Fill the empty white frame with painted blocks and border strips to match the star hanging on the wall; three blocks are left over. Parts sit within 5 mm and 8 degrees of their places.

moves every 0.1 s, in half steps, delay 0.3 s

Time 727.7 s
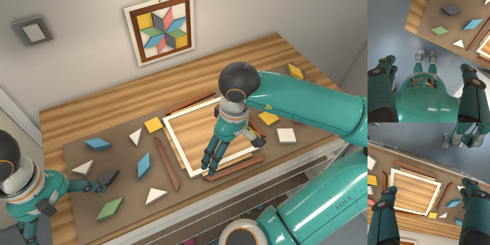C555 R519644327500600500429501430126t500425646i512574647m488574647e587605302 L437625282500600500571499570126t500575645i512426647m488426647e394585223

hold
B500499499
B500496498
B500493496
B501489493
B501485490
B501481488
B501478487
B501476485
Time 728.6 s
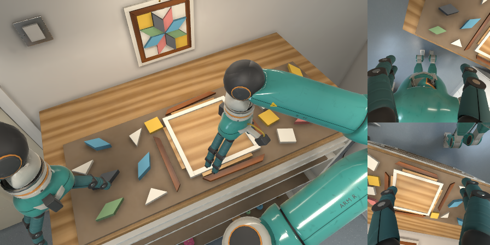C555 R523644329501600501428501431126t500425646i512574647m488574647e592605304 L440625285500600501572499569126t500575645i512426647m488426647e398585228

B500473483
B500470482
B501468480
B501467479
B501465478
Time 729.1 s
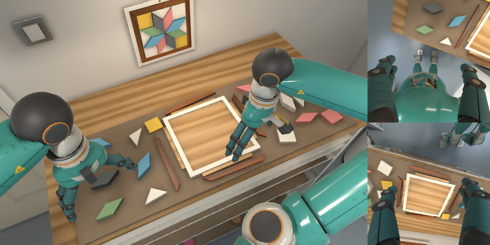C555 R539644336501600500424501435126t500425646i512574647m488574647e607605308 L454625298500600500576499565126t500575645i512426647m488426647e409585244

B501463477
B501462476
B501462476
B501462476
B501462477
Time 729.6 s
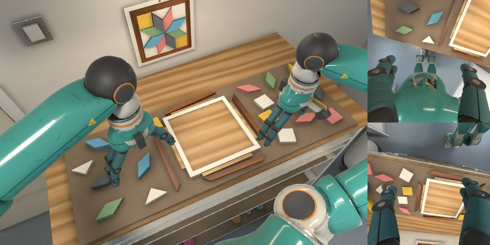C555 R563644346501600500419501442126t500425646i512574647m488574647e629605312 L475625315500600500581499558126t500575645i512426647m488426647e426585266

B501463477
B501464477
B501465478
B501466479
B501468480
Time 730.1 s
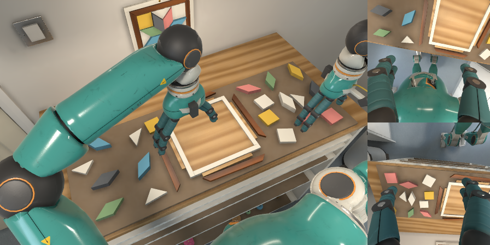C555 R587644354500600500414501448126t500425646i512574647m488574647e647605314 L497625330500600500586500551126t500575645i512426647m488426647e442585282

B501470481
B501473483
B501476485
B501479487
B501482489
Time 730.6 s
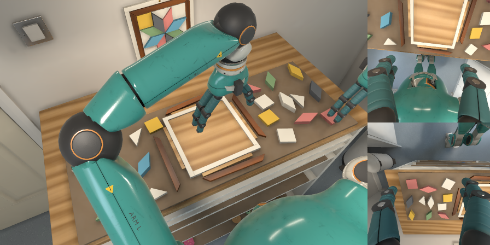C555 R613644359500600500410501456126t500425646i512574647m488574647e671605315 L521625343500600500590500544126t500575645i512426647m488426647e463585302

B501485491
B500489493
B500493495
B500496498
hold
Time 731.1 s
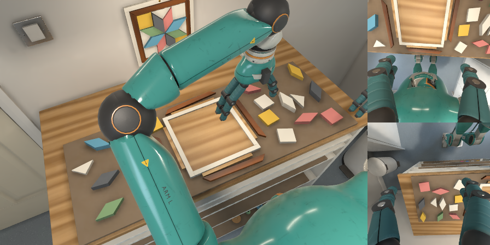C555 R626644362500600500408501460126t500425646i512574647m488574647e682605314 L534625350500600500592500540126t500575645i512426647m488426647e473585310

hold
hold
hold
hold
hold
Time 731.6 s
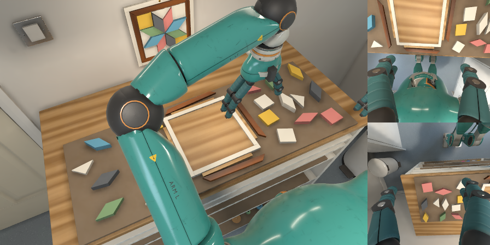C555 R628644362501600500408501461126t500425646i512574647m488574647e683605314 L535625350500600500592499539126t500575645i512426647m488426647e474585311

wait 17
R487504505500496500500t500505500i500495500m500495500 L494506500t500495500i500505500m500505500
R473510513500490500500t500512500i500488500m500488500 L487514499t500488500i500512500m500512500
R457516522500482500500 L476522499t500488500i500512500m500512500
R445518524500478500500t500510499i500490499m500490499 L470528499t500490500i500511500m500511500
R438520527500476500500t500507499i500489499m500490499 L467532498t500493500i500511500m500511500
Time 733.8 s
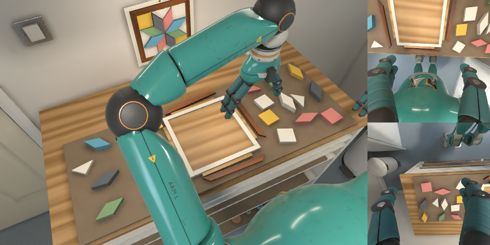C555 R625645363501600500410501457121t500430646i512568647m488568647e682606318 L534626350500600500592499539122t500570646i512431647m488431647e473586311

R435522531500474500500t500506500i500489500m500489500 L466532496t500494500i500511500m500511500
R435524531500474500500t500506500i500488500m500488500 L466532496t500495500i500511500m500511500
R435524531500474500500t500506500i500487497m500487498e445572620 L467534498t500494500i500511499m500511499
R433522532500474500500t500507500i500488494m500488494e440550596 L467534498t500493500i500511495m500511495
R432522530500474500500t500508500i500487488m500487488e441526572 L466532496t500492499i500512490m500512490
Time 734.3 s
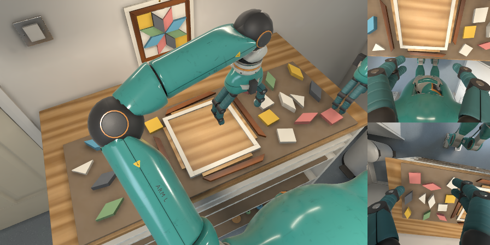C555 R609651371501600500422501438092t500443646i512551647m488552647e675618349 L525635350500600500592499539091t500557646i512449647m488449647e464590309

R434522529500474500500t500509499i500488486m500487486e445512555 L464532497t500491499i500513485m500513485
R435522531500474500500t500509496i500489490m500489490e446508548 L464534497t500491496i500511488m500511488
R433524532501474502500t500509492i500490495m500490495e447498539 L466532496t500491493i500510493m500510493
R432524530501474502500t500510489i500490499m500491499e449496534 L467532498t500491490i500510498m500510498
R434522529500474500500t500512487i500494499m500494499e446492531 L466534496t500488487i500511499m500511499
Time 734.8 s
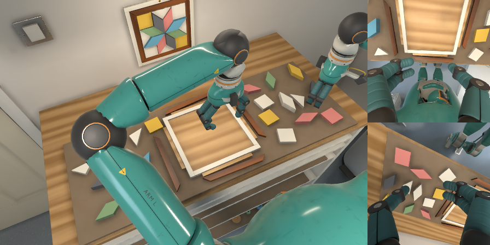C555 R592656378501600500437501422062t500453645i512532633m488532634e662626366 L517643349500600500592499539064t500547645i512466635m488466635e457594306

R435522531501474502500t500511491i500495499m500494499e446490526 L466532496t500489490i500505499m500505499e476514484
R435522531501474502500t500508495i500495500m500495499e444498527 L466534496t500491494i500505500m500505500
R435522531501474502500t500506499i500496500m500496500 L467532498t500494498
R435524531501474502500t500505500 L465534499t500495500
R435524531500474500500t500506500i500501500m500501500e439498520 L464532497t500492500
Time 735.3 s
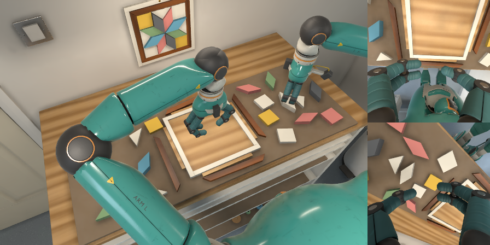C555 R572663387500600500461500408033t500471629i512521630m488521631e643625378 L507653348500600501592499539033t500529630i512479630m488479630e448599301

R435522531502474499500t500504499i500499499m500499499 L466532496t500496499i500501499m500501499
R434520529503474501500t500503500i500499500m500499500 L466534496t500497500i500500499m500500499
R434524529501474502500t500501500m500498500 L467534498t500499499i500502499m500502499
R435524531501474502500t500504499i500496499m500495499 L467532498t500496498i500504498m500504498
R435522531501474502500t500501500i500499500m500499500 L466532496t500499500i500501500m500501500
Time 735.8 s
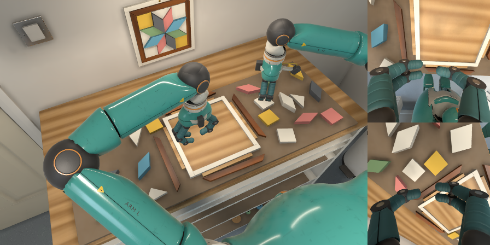C555 R554669395500600500485500401024t500478629i512519630m488519630e626627383 L497662348500600501592499539023t500522629i512482630m488482630e442605297

R435520531500474500500t500502500i500501500m500501500 L466534496t500499501i500499501m500499501
R434522529500474500500 L466534496
R434522529501474502500 L464532497i500498501m500498501
R435522531503474501500 L467532498498500501500
R435522531503474501500 L467532498
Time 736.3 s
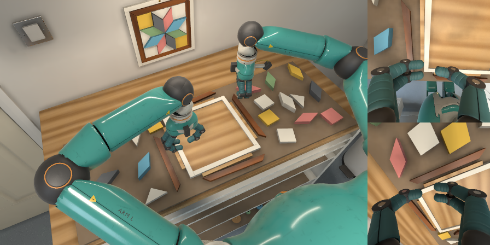C555 R538675403501600499508499400020t500480629i512517630m488517630e611630385 L489670347500600500592499539020t500520629i512483630m488483630e437609293

R433522532501474502500 L466534496
R434522529501474502500 L466534496e488510481
R440520527503476501500 L469530498
R448518526503480501500 L471524499
R461514520500486500500 L480520499
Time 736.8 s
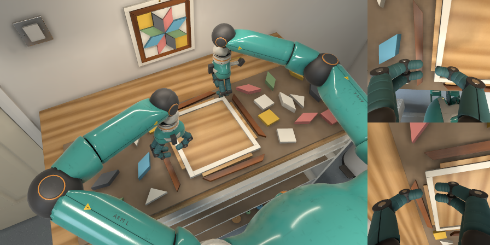C555 R518682412500600499535499406021t500480629i512519630m488518630e585633381 L479680346500600499592500539021t500520629i512482631m488482631e433615288

R475508512500490500500 L489512500
R489504505 L494506500
hold
hold
R501500502
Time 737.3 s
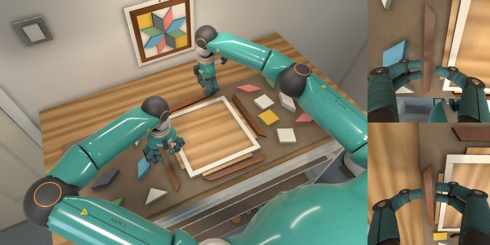C555 R508685416500600499546499411021t500480629i512519630m488518630e570634374 L474685346500600500592500539021t500520629i512482631m488482631e431617286

hold
hold
R492514497500498500500 L502494499
R488530496 L500490500
R490538497 L497486499
R497534499 L495484498
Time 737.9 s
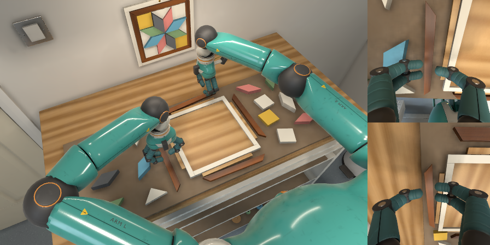C555 R508685416500600500546500411021t500480629i512519630m488518630e569634374 L474685346500600500592500540021t500520629i512482631m488482631e431617286

R500524500 L492486497
R501514502t500504500i500496500m500496500 L487490495
Rt500505500 L484494492
R500500500i500495500m500495500 L482498492
R500488500t500503500i500495500m500501500 L482500492
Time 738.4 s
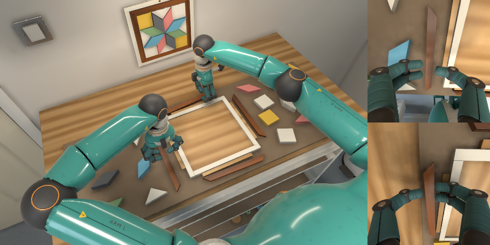C555 R507693416500600500547500412021t500480629i512519630m488518630e568638374 L473681346500600500592500539021t500520629i512482631m488482631e431616284

R501476497t500498500i500495500 L482500492
R504462490t500501498i500498499m500498499 L482500492
R509456475t500505496i500496497m500494498 L482500492
R521462455500502500500t500509495i500495496m500492497 L484500493
R530474436 L487500495
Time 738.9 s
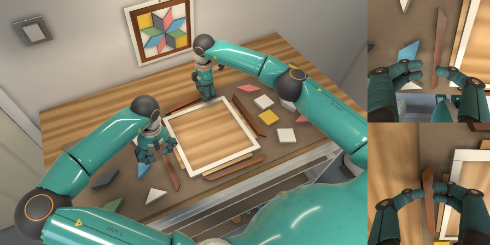C555 R507690415500600500547500412015t500483630i512513631m488516630e570636374 L467681343500600500592500539021t500520629i512482631m488482631e429616279

R539484420499502498500t500508496i500491495m500495498 L490500496
R541490410499504498500t500504499i500495499m500496499 L492500497
R540498408t500497504i500502503m500502503
R540500408498504501500t500497504i500502503m500502503
R529500434t500496504i500503503m500503503
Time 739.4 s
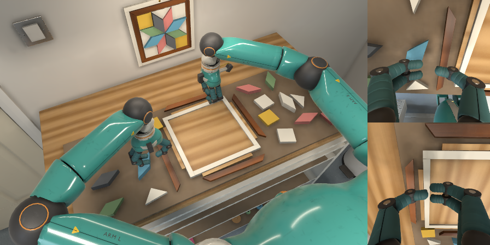C555 R514682399500600501545501411000t500492625i512508627m488508627e588634382 L464681342500600500592500539021t500520629i512482631m488482631e428617276

R512502471
Rt500499501
hold
hold
R493500516t500493500i500508500m500508500 L505502502
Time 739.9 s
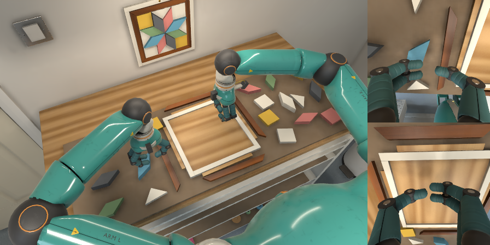C555 R522682383499600500543501410004t500489629i512510630m488510630e596634384 L463681342500600500592500540021t500520629i512482631m488482631e428617276

R484502535500502500500t500492500i500509500m500509500 L510504504
R472506554500504500500 L518506508
R465508568500504500500 L523508510
R461506579500504500500 L526508511
R460506581503504501500 L526508511
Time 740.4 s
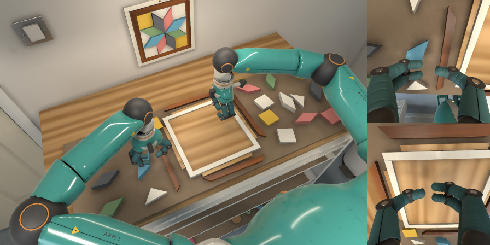C555 R519682388500600500542500409017t500482629i512516631m488516630e592635383 L465681342500600500592500540021t500520629i512482631m488482631e429617278

R460506577503504501500 L524508512
R465506568501504502500 L521506509
R475504551 L516504507
R483502533502502499500 L510504504
R492500516502502499500
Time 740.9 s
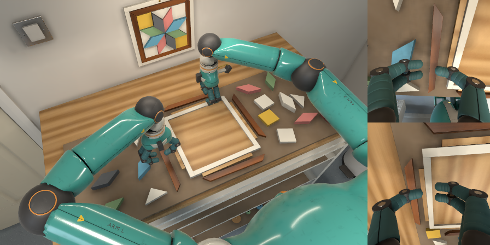C555 R509684409500600499539499408021t500480629i512519631m488519631e574634377 L472683345500600500592500539021t500520629i512482631m488482631e430617284

hold
L500500500
hold
R500504500
R498516501 L500496500
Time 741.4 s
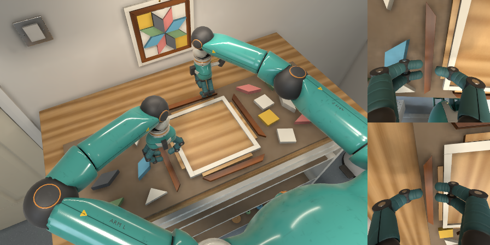C555 R506685415500600500537500407021t500480629i512519631m488519631e566634372 L474684346500600500592500539021t500520629i512482631m488482631e431618285

R499528503500502500500 L500494500
R501534502 L497490499
R501534502 L495488498
R500526500 L492488497
R500516500t500504500i500497500m500497500 L487492495
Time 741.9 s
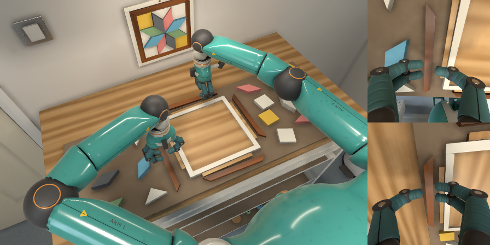C555 R506689415500600500536500407021t500480629i512519631m488519631e567636373 L474683346500600500592500539021t500520629i512482631m488482631e431617285

R500506500t500506500i500495500m500495500 L484494493
L482498492
R500490500t500504500i500495500m500495500 L482500492
R500478500t500498500i500495500m500499500 L482500492
R503464490t500501498i500498499m500498499 L482500492
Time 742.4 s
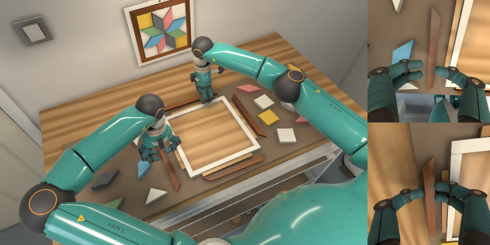C555 R506694415500600500536500407015t500484629i512516631m488516631e567638373 L470681345500600500592500539021t500520629i512482631m488482631e430617282

R508456477t500505496i500496497m500496497 L482500492
R519460458t500509494i500495496m500494496 L484500493
R527472439t500508495 L487500495
R534484424500498500500t500508496i500491496m500495498 L490500496
R537490411t500506498i500488494 L492500497
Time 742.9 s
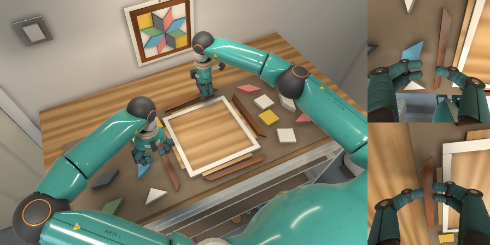C555 R506687413500600500536500407013t500484629i512514631m488513630e571635375 L466681343500600500592500539021t500520629i512482631m488482631e429617278

R538496407497498499500t500504499i500493497m500497500
R538500407497498499500t500496505i500502503m500503504
R538500409t500497503i500502503m500502503 L500500500
R526500436497498499500t500496504i500504503m500503503
R509500475m500502501
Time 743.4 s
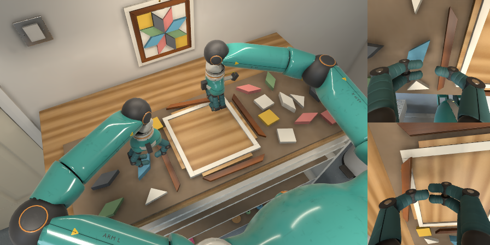C555 R517682389500600501537501407000t500493625i512506627m488507627e592634383 L463681342500600500592500539021t500520629i512482631m488482631e428618276

hold
hold
R497500514500504500500t500492500i500509500m500508500 L505502502
R496502532500508500500m500508500 L510504504
R491502551500512500500 L518506508
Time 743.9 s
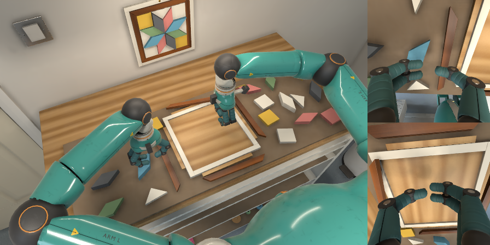C555 R521682379500600500538500407004t500489630i512510630m488510630e595634384 L463681342500600500592500540021t500520629i512482631m488482631e428618276

R486504566500516500500t500497500m500504500 L523506510
R485504575500518500500 L526508511
R485504575500518500500 L526508511
R486502571503518501500 L524508512
R487502564503516501500 L522508511
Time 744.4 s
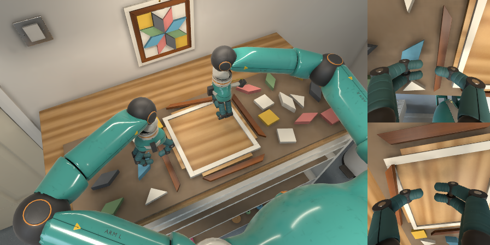C555 R519683391500600500528500404020t500481629i512518630m488518630e592635383 L468682344500600500592500540021t500520629i512482631m488482631e429618281

R491502547500512500500 L516506507
R495502530500508500500 L510502504
R497500514
hold
L500500500
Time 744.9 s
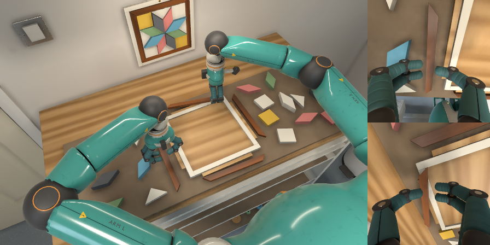C555 R516683408500600499514499401021t500480630i512519630m488519630e585634381 L473684346500600500592500540021t500520629i512482631m488482631e430619285

hold
hold
R498504505490500496500 L500498500
R497506508481500490500 L500494500
R496506506478500489500 L497490499
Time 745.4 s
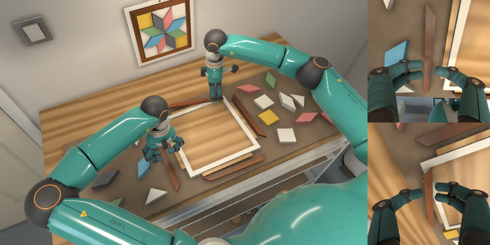C555 R515683409500600500513500401021t500480630i512519630m488519630e584634381 L474684346500600500592500540021t500520629i512482631m488482631e431619286

R498506505481500490500 L495490498
R498510501484500493500 L492490497
R501518497 L490492496
R503522497 L487494495
R506524498 L484496493
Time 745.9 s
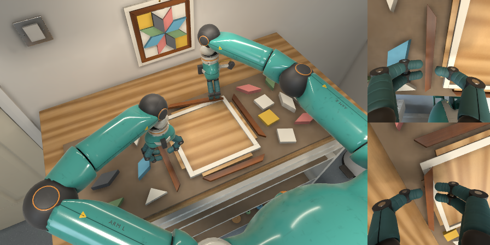C555 R515685410508598483512482402021t500480630i512519630m488519630e571634375 L473682346500600500592500539021t500520629i512482631m488482631e430618285

R501520497 L482498492
R499512498 L482500492
R500506500t500507500i500495500m500495500 L482500492
R503504501 L482500492
R502496499m500495500 L482500492
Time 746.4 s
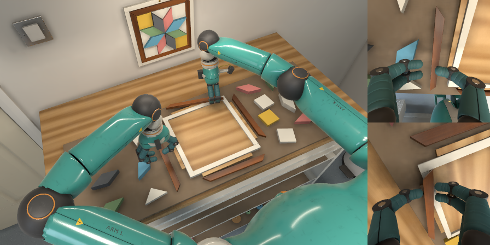C555 R515691409509598482512481403021t500480630i512519630m488519630e570638375 L468681344500600500592500539021t500520629i512482631m488482631e429618281

R500486500t500499499i500500499m500499500 L484500493
R501478493502500499500t500502498i500498499m500498499 L487500495
R505470481505498502500t500502497m500498498 L492500497
R514470464506494504500t500504498i500497499m500497498 L495500498
R523476445505492502500t500504498i500496499m500496498
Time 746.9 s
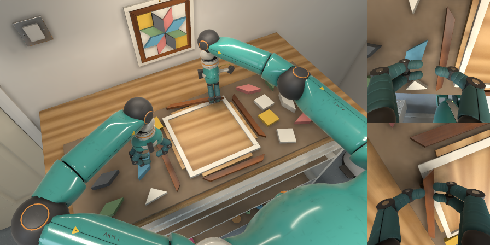C555 R516689409509598482512481403014t500485630i512516630m488515631e570637375 L464681342500600500592500539021t500520629i512482631m488482631e428618277

R528484430505490502500t500504498i500495498 L500500500
R533490417506486504500t500504498m500497499e578482522
R536494408506486504500t500504499i500497499m500497499e571480516
R538498402503486503500t500497502i500501501m500502501e558490511
R536504403503484503500t500500501i500499500m500499500
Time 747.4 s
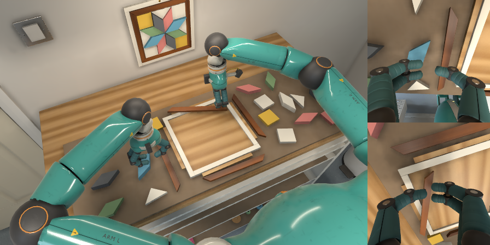C555 R521683395507599489519488403006t500489627i512512629m488512629e586635382 L463681342500600500592500539021t500520629i512482631m488482631e428619276

R535512406503486503500t500498502i500501502m500502502
R524510436503490501500t500503499i500498500m500498500
R508504477t500506497i500496498m500496498
Rt500501500i500499500m500499500
R500500500500500500500t500496502i500502501m500502501
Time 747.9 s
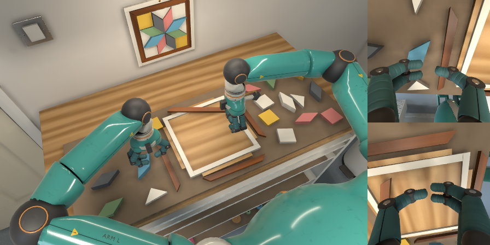C555 R531684370504600495533494406004t500490628i512511630m488511630e602633385 L463681342500600500592500539021t500520629i512482631m488482631e428619276

Rt500487503i500510502m500510502 L503500501
R500498500 L507502501
R494498507500502500500m500507501 L513504505
R485498517501506502500 L516506508
R472498533503512501500 L518506508
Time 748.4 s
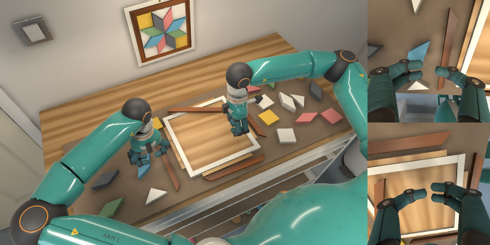C555 R531684369504600496533495406015t500483629i512516630m488515630e603632385 L464681342500600500592500539021t500520629i512482631m488482631e428619277

R458500550503518501500 L520506507
R446500563503524503500 L521508509
R439500572503528503500 L522508511
R439500572503528503500 L521506509
R443500566505524502500 L518506508
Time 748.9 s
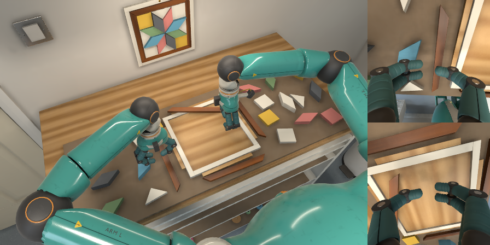C555 R522683380502600497520496402021t500480629i512519631m488518631e596632384 L469683344500600500592500539021t500520629i512482631m488482631e429619281

R455500553505520502500 L513504505
R469500536505514502500 L510502503
R484498519 L505502502
R494498507503502501500 L503500501
R498500501
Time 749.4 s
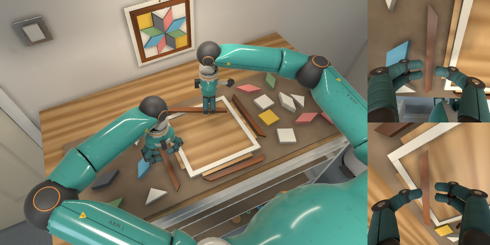C555 R509683395501600499500499400021t500480629i512519631m488518631e583632380 L473684346500600500592500540021t500520629i512482631m488482631e430620285

hold
hold
R502510499505500502500
R503524497513500505500
R502532495513500505500
R499532498510500504500
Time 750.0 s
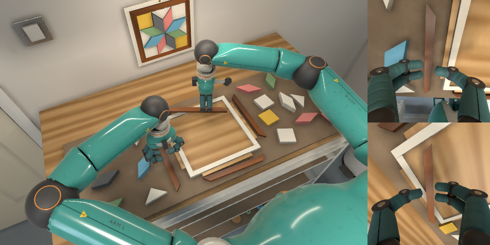C555 R508683396500600501498501400021t500480629i512519631m488518631e581632380 L474684346500600500592500539021t500520629i512482631m488482631e430620286

R498526501
R501518502
R501508502
R500504500
hold
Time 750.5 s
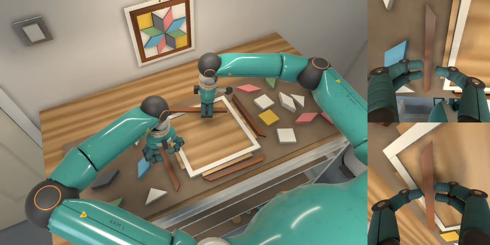C555 R508691396496599510498510400021t500480629i512519631m488518631e585636381 L474684346500600500592500539021t500520629i512482631m488482631e430620286

Rt500507500i500495500m500495500
hold
Ri500495500m500495500
Rt500499500i500500499m500499500
R500500500t500502498i500498498m500497498
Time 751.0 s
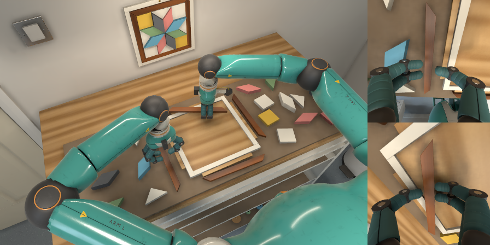C555 R508692396496599510498509400017t500483629i512517631m488517631e585636381 L474684346500600500592500540021t500520629i512482631m488482631e430620286

hold
R500498500t500504498
R500490500i500498500 L500496500
R501480497 L500492500
R505470487500496500500m500497499 L497488499
R512466471497492499500t500504498i500497499 L492488497
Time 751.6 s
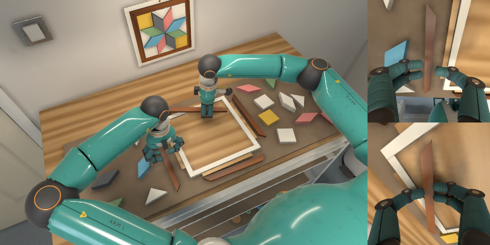C555 R508691396496599509498509400013t500484629i512515630m488515630e585635381 L474684346500600500592500539021t500520629i512482631m488482631e430620286

R523470450495486498500i500496499m500496499 L487490495
R532478429495480498500t500505497m500496498 L484494493
R536488414495476498500t500506497i500495498m500495498 L482496492
R539496404495474498500 L478498489
R541506404497474497500t500507496i500494497m500494497 L477500490
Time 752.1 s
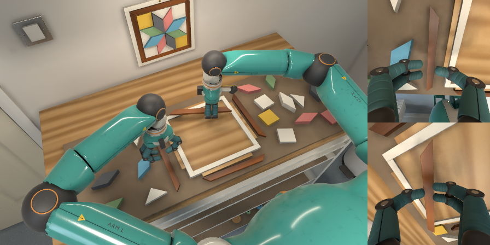C555 R513683385496600507509507401013t500484629i512515631m488515631e590631383 L471681345500600500592500539021t500520629i512482631m488482631e430619283

R541514405496474495500 L477500490
R537520411494476496500t500508495i500493497m500493497 L479500491
R532522424494480496500 L484500492
R523516445494486496500t500509494m500492496e500500500 L487500495
R514506466496490495500e497494499 L492500497
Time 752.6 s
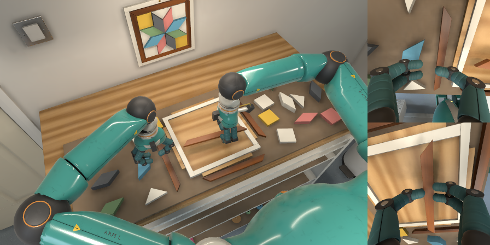C555 R523685362498600503531504405013t500484630i512515631m488515631e595632384 L466681343500600500592500539021t500520629i512482631m488482631e428619279

R507500484e496502500
Re498506501
R500502500498500501500
hold
hold
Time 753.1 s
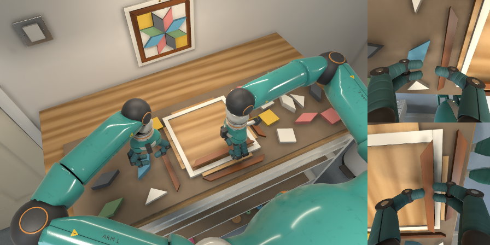C555 R528687351500600500540500408013t500484630i512515631m488515631e595633384 L463681342500600500592500539021t500520629i512482631m488482631e428620276

R500508500
R502518499
R501520497
R501516497
R499510498
